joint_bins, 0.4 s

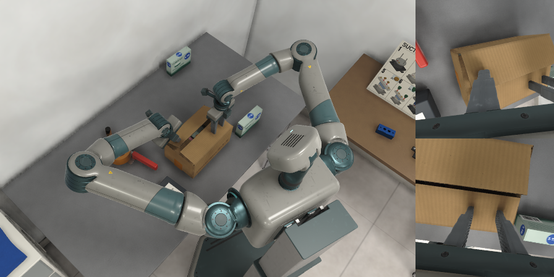R joints 101 23 -107 114 -85 75 68, 512 -50 152, -1 0 -100, 35 -94 0, 44. L joints 110 49 -120 126 89 -46 96, 524 145 175, 15 -40 -91, 32 -85 42, 0. Torso joints 715. Base. Camera -206 537 1574, 41 -31 -86, -48 -87 8

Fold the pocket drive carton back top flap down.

142 131 138 132 146 138 126 88 149 143 134 129 158 110 107 0 128 128 128 128
